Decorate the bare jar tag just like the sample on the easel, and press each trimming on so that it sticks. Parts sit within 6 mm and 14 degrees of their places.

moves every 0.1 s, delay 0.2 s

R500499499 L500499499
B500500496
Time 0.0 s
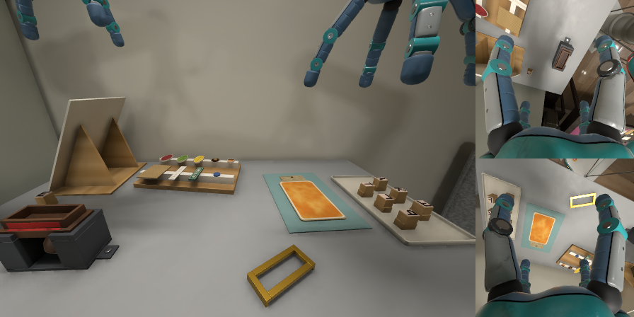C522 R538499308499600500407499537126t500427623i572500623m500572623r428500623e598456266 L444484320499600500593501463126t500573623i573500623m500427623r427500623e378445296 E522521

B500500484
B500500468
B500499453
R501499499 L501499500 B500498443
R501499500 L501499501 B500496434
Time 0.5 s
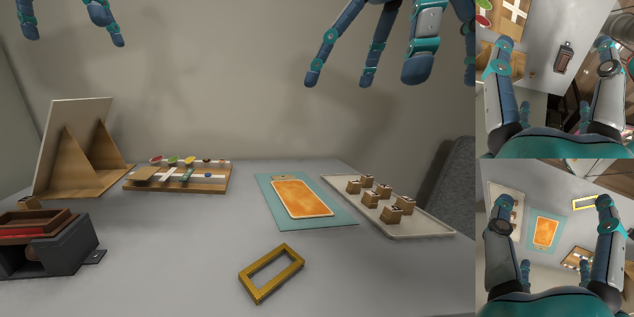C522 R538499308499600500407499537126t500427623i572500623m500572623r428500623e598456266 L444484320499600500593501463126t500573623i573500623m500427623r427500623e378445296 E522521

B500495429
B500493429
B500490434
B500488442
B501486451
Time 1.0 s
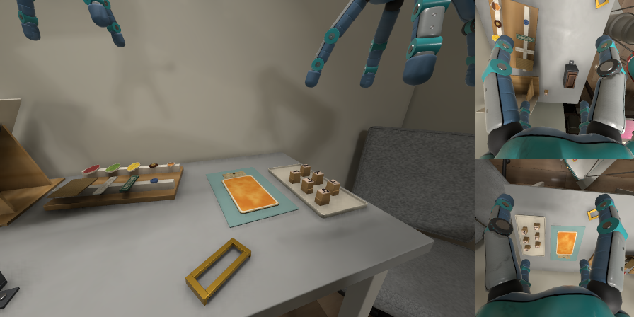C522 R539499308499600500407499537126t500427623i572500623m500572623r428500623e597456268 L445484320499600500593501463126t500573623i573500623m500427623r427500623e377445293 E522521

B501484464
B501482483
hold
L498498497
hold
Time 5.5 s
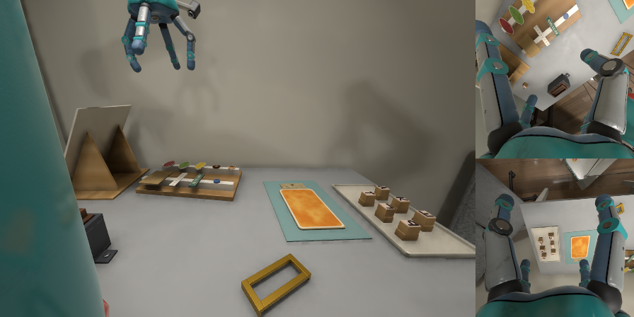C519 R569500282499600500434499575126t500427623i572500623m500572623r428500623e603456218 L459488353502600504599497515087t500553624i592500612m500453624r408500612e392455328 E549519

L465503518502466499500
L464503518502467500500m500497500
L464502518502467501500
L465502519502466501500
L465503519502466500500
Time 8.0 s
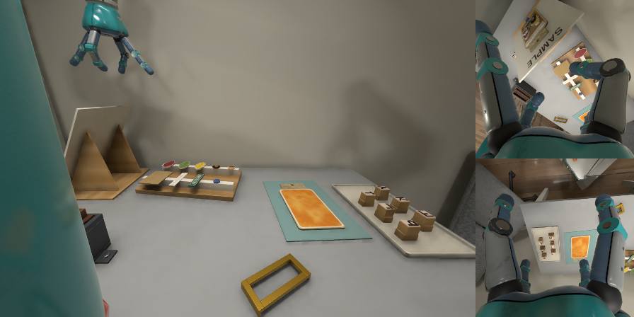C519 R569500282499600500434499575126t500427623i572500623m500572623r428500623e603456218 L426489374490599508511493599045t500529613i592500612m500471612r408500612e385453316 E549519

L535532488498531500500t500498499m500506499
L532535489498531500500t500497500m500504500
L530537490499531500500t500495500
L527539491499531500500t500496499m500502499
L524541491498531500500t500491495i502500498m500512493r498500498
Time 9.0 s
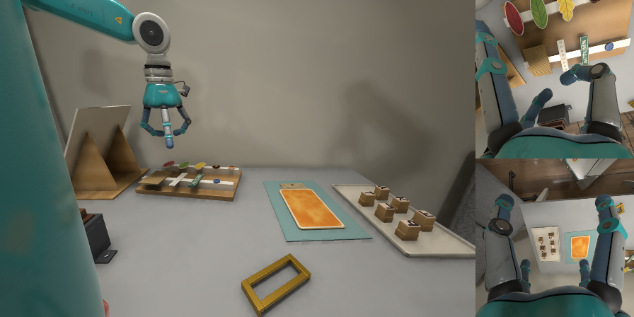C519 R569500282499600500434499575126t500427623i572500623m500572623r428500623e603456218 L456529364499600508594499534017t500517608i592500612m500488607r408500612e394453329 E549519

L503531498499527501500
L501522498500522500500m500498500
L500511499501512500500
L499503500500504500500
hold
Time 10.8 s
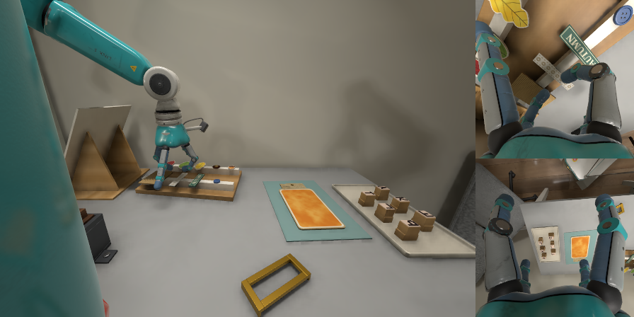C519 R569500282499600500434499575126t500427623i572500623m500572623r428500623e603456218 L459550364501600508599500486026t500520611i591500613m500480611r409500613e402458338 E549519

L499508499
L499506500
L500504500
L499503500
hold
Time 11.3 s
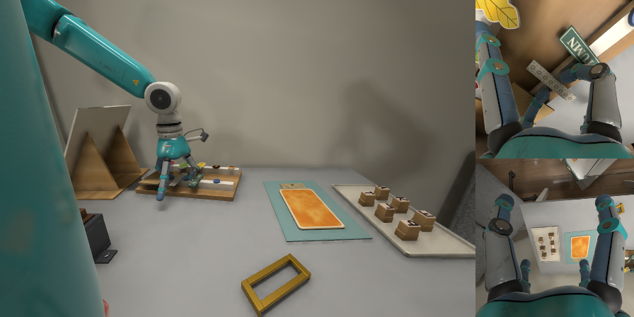C519 R569500282499600500434499575126t500427623i572500623m500572623r428500623e603456218 L459556364501600508599500486026t500520611i591500613m500481611r409500613e404460340 E549519

L499502500
Lm500499502
Lt500497502i505500496m500502502r495500496
L499501500499500501500t500492501m500508501
Lt500498499i504500497m500504498r496500497
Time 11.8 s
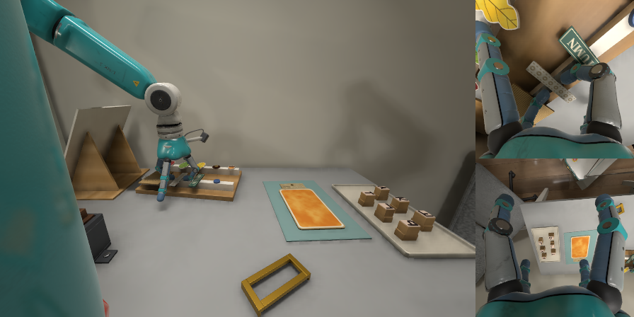C519 R569500282499600501434499575126t500427623i572500623m500572623r428500623e603457218 L459556364502600508599500486025t500519610i591500613m500481610r409500613e404460341 E549519

Lt500495497i499500501m500509495r501500501
Lt500493496i495500504m500511493r505500504
Lt500494498i494500505m500509496r506500505
Lt500496499i494500504m500507497r506500504
Li495500504m500508496r505500504
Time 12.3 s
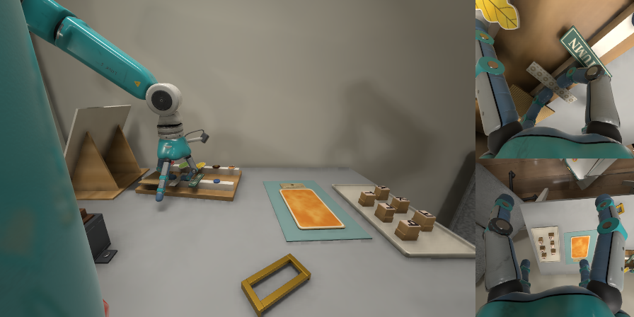C519 R569500282499600500434499575126t500427623i572500623m500572623r428500623e603457218 L459556364501600508599500486012t500513608i593500611m500487608r407500611e404460341 E549519

L500499499t500495497i496500503m500510494r504500503
L500496499i495500503r505500503
L500492499t500494497i497500502m500511494r503500502
L500487500
L500486500t500493495i497500502r503500501
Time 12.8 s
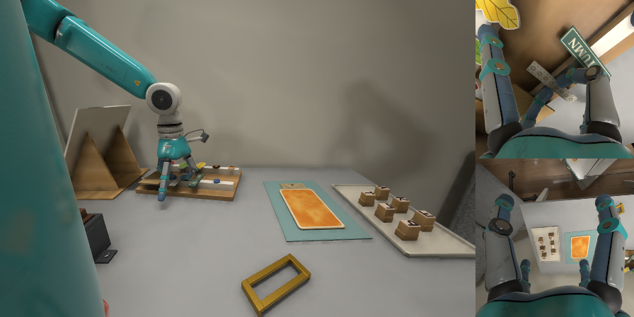C519 R569500282499600500434499575126t500427623i572500623m500572623r428500623e603456218 L459556364501600507599500486012t500512609i586500617m500487609r414500617e404460340 E549519

L499490500
Lt500492495i498500501m500511493
Lr505500502
Lr506500503
L501497499t500493495i499500501m500511493
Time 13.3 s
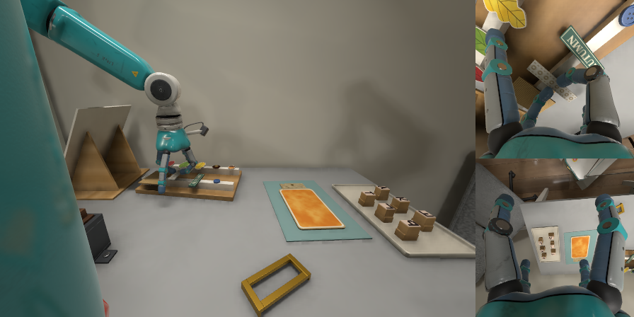C519 R569500282499600500434499575126t500427623i572500623m500572623r428500623e603456218 L459551364501600508599500486011t500513610i582500619m500488610r419500619e402458339 E549519

L507491499500498500500t500494496i498500501m500509494
L516486499500496500500t500495497i499500501m500507495
L528486498500491500500t500496497i501500499m500506496
L539487498499484500500t500497497i501500499m500505496r499500500
L546491497499476500500t500497498i504500498m500505497r498500499
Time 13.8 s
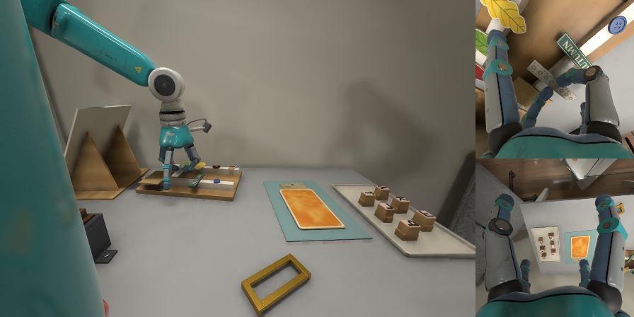C519 R569500282499600500434499575126t500427623i572500623m500572623r428500623e603456218 L464548364500600508600500490011t500512611i581500620m500488611r425500622e405459341 E549519

L550494497499470500500i506500496m500504497r497500499
L551496497499468500500r496500498
L551497497499468499500i506500496r496500498
L551499497499468499500t500498498i505500496m500503498r496500498e547508515
L551500496499468499500r497500498e550510512
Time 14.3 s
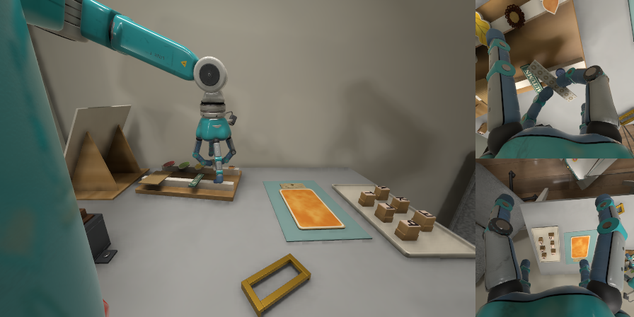C519 R569500282499600500434499575126t500427623i572500623m500572623r428500623e603456218 L487544363497600505594501533011t500512611i583500619m500488610r422500621e422464351 E549519

L551502497500468499500i504500497r497500498e549510508
L550504497500468499500e549513505
L550505497500468499500t500498499i505500496r498500499e548514502
L549507496500468499500e547512499
R499500499 L545510496500468498500
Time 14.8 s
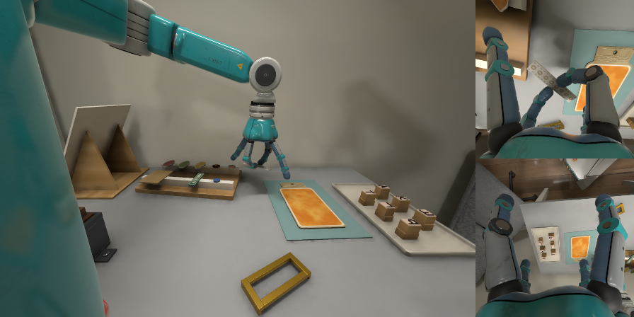C520 R569499282499600500434499575126t500427623i572500623m500572623r428500623e603456218 L515545361496600502559500581012t500512610i585500618m500488610r418500618e448470357 E549519

L539512497500469498500
L528513499500472499500
L517514498500477499500
L508508499501487499500
hold
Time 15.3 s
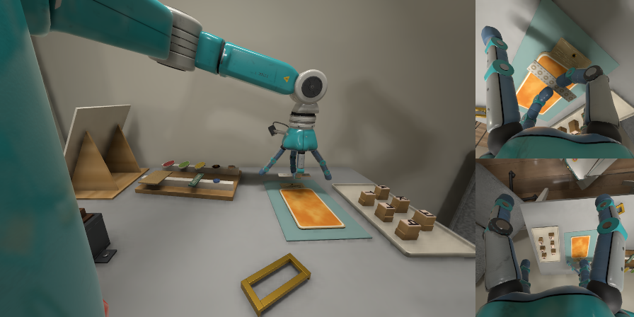C519 R569500282499600500434499575126t500427623i572500623m500572623r428500623e603456218 L537551360497600500506500600011t500512610i585500617m500488610r416500618e470477355 E549519

L499498500500499500500
hold
hold
L499506500501500498500
L499512500501500497500
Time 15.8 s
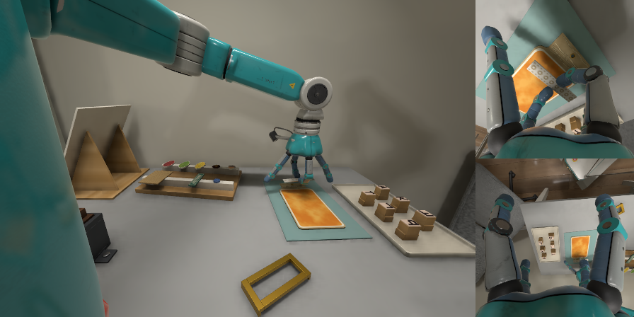C519 R569500282499600500434499575126t500427623i572500623m500572623r428500623e603456218 L540554360498600500493500600011t500512610i585500617m500488610r416500618e472479355 E549519

L499514500
L499513499
L499510499
L499506500i504500497r499500500
Lt500499500i501500499m500501500r499500500
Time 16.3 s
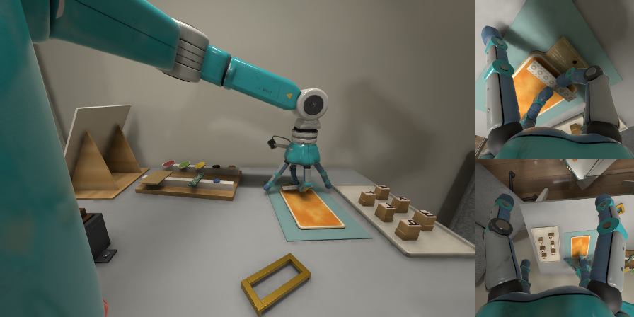C519 R569500282499600500434499575126t500427623i572500623m500572623r428500623e603456218 L539560360500600500493500600012t500512610i585500617m500488610r416500618e472483354 E549519

L500500499t500501500i501500500m500499500r501500500
Lt500503500m500498500
Lm500497500r501500500
Li501500499m500498500
Li502500499
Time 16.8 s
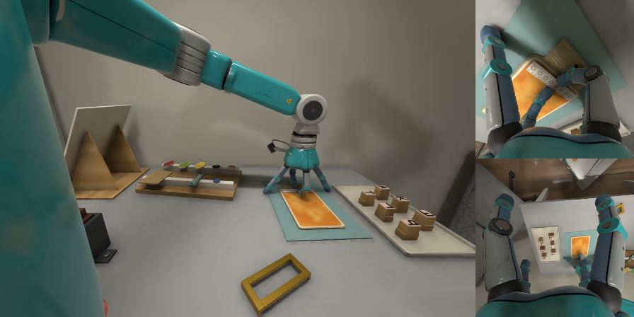C519 R569500282499600500434499575126t500427623i572500623m500572623r428500623e603456218 L540562360500600501493499600013t500513610i586500617m500487610r416500618e472483354 E549519

Li499500501
hold
Li497500502
Li499500501
L499497499
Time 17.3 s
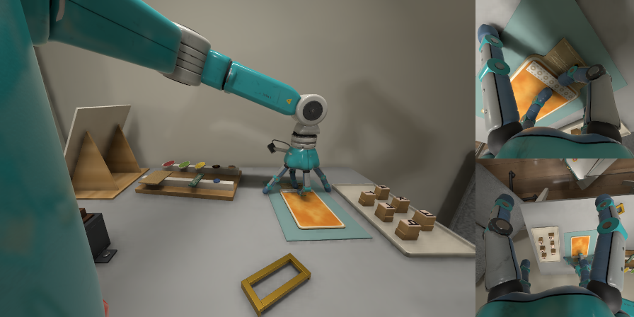C519 R569500282499600500434499575126t500427623i572500623m500572623r428500623e603456218 L540562360500600500493500600017t500515610i586500617m500485610r416500618e472483354 E549519

L499493499i501500500
L499488499499500500500i501500499r498500499
L500490497494500500500i506500496m500499500r493500495
L500494494489500499500t500501501i508500494r491500493
L500499492486500499500i508500494m500499501r491500493
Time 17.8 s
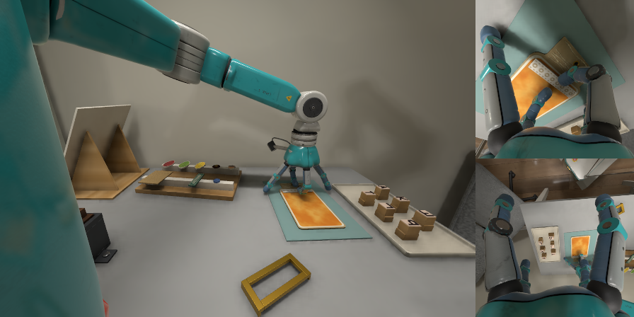C519 R569500282499600500434499575126t500427623i572500623m500572623r428500623e603456218 L539560360500600500493500600017t500515610i586500617m500485610r416500617e471482355 E549519

L500501492487499499500i506500495
L500503494492500500500r496500497
L499505497497500500500i502500498
L499505499r498500499
L499504500500500500500i501500499
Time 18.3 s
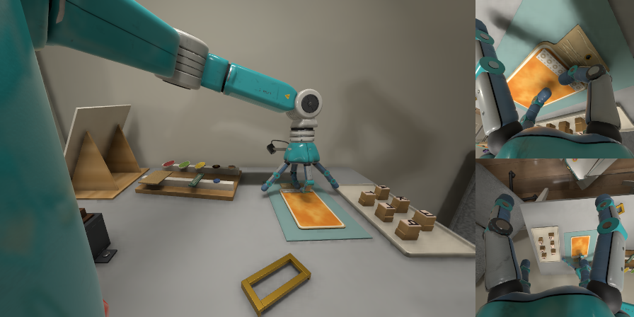C519 R569500282499600500434499575126t500427623i572500623m500572623r428500623e603456218 L540560356501598480493520598019t500516611i595500610m500484611r406500610e471486354 E549519

L499503499i502500498
Li503500497
L499502499t500502502
Lt500503503r499500499
Li502500498
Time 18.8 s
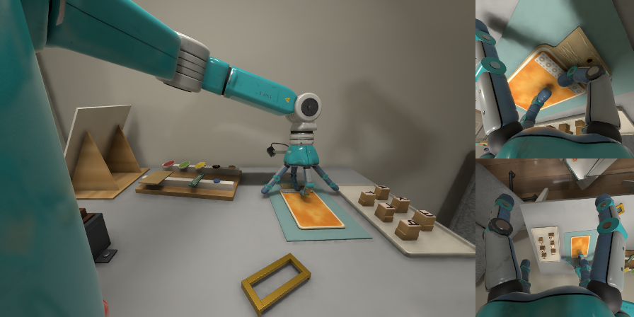C519 R569500282499600500434499575126t500427623i572500623m500572623r428500623e603456218 L540561356502598479493521598017t500514609i594500610m500484611r405500609e472487354 E549519

hold
Lt500504504
hold
L498498499t500510504m500495500
L496489499500502500500t500511504
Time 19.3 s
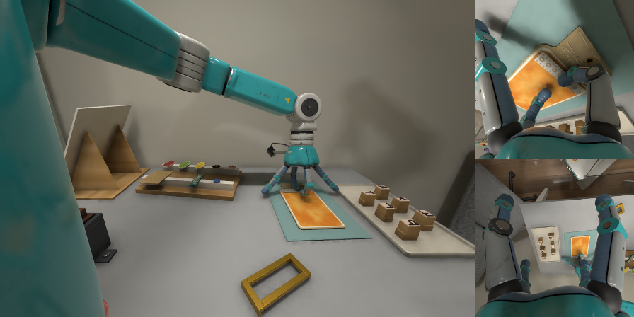C519 R569500282499600500434499575126t500427623i572500623m500572623r428500623e603456218 L540561356502598479493521598017t500514609i594500611m500484611r405500610e472487354 E549519

L491480501500505500500t500511504
L484472501501512500500t500503500m500498500
L475469502503519501500t500497498
L466472503503526501500
L459477503504530500500
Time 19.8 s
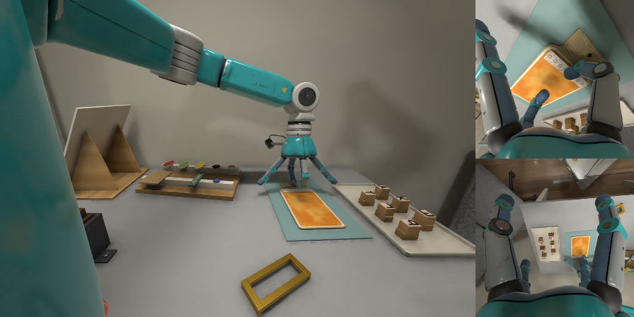C519 R569500282499600500434499575126t500427623i572500623m500572623r428500623e603456218 L535552357499598480506520598033t500525613i594500611m500479611r405500610e465480356 E549519

L455483503504532500500t500498499
L454486503504532500500
L454489503504532500500
L453492503504532499500
L452495503503532498500e456485493
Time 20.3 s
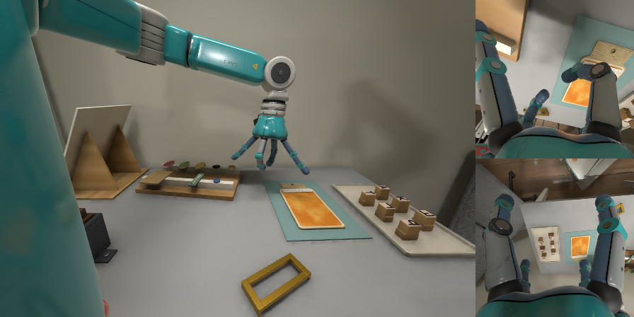C519 R569500282499600500434499575126t500427623i572500623m500572623r428500623e603456218 L514543358491599490553513584028t500521611i594500611m500479611r405500610e450473358 E549519

L452496503503533498500
L452498503503533498500
L453502503503532497500
L457504504502532497500
L464506503502531497500
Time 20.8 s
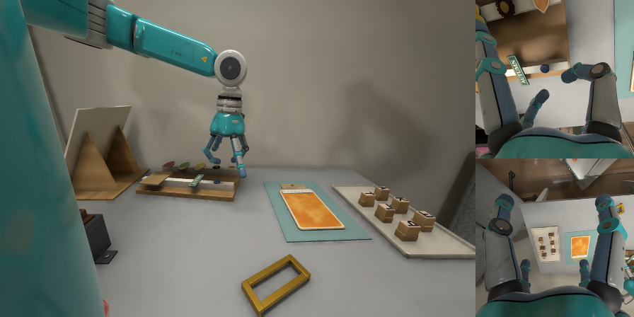C519 R569500282499600500434499575126t500427623i572500623m500572623r428500623e603457218 L489542360492600503592506539028t500521611i594500611m500479611r405500610e425466353 E549519

L474508502501527497500
L483508501501520498500
L492504500500510499500
hold
L500499500
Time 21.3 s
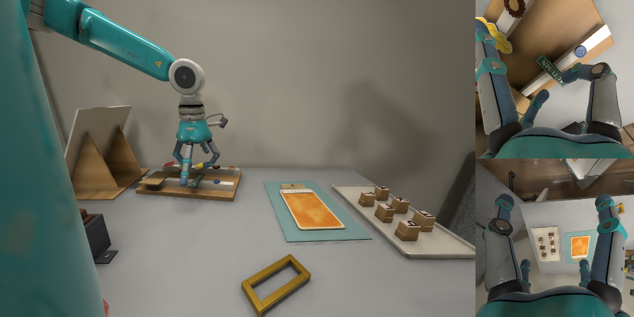C519 R569500282499600500434499575126t500427623i572500623m500572623r428500623e603457218 L472546362500600508599501489028t500521611i594500611m500479611r405500610e409461344 E549519

L500499500500500500500
hold
L499502499
L499511499501500499500
L499517499
L499517499
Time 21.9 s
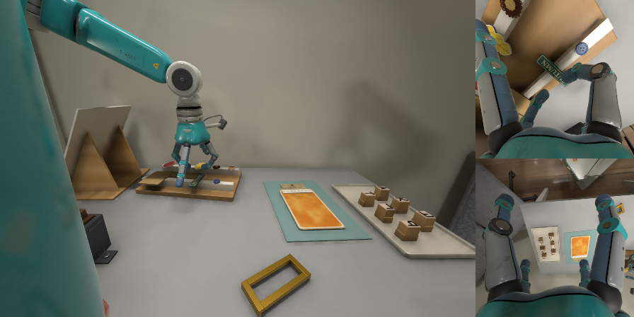C519 R569500282499600500434499575126t500427623i572500623m500572623r428500623e603457218 L472547362501600507599500486028t500521611i594500611m500479611r405500610e408461344 E549519

L499514500
L499511500
L499507500
L500503499
hold
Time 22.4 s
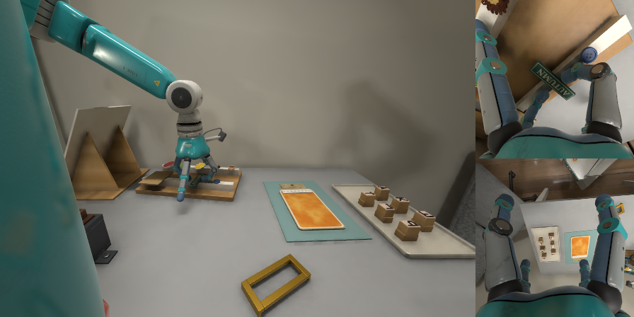C519 R569500282499600500434499575126t500427623i572500623m500572623r428500623e603457218 L472556362501600508599500486028t500521611i594500611m500479611r405500610e411465346 E549519

hold
Lt500495501m500506501
Lt500498500m500502500
Lt500497499i501500499m500505498r501500500
Lt500494497i498500501m500510495r503500503
Lt500493496i496500504m500511494r505500504
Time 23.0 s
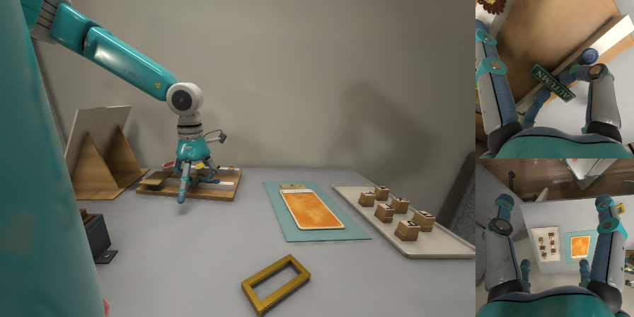C519 R569500282499600501434499575126t500427623i572500623m500572623r428500623e603457218 L472556362502600508599500486021t500517610i594500611m500483610r405500610e411465346 E549519

Li495500504r505500504
Lt500496499m500507497r505500504
Lt500496498i497500502m500508496r505500503
L499497500t500495498m500509496r503500502
L499494500t500494497i498500502m500510494r502500501
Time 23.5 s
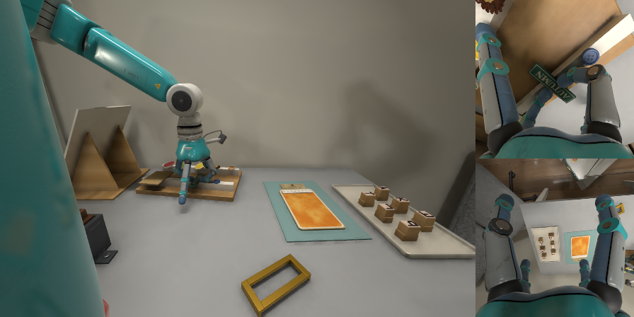C519 R569500282499600500434499575126t500427623i572500623m500572623r428500623e603457218 L472556362502600508599500486014t500514609i588500615m500486608r412500615e411465346 E549519

L500490500i497500502m500510494r504500503
L500486499
L500486499t500492496i499500501m500510494
Lr499500499
L499497500
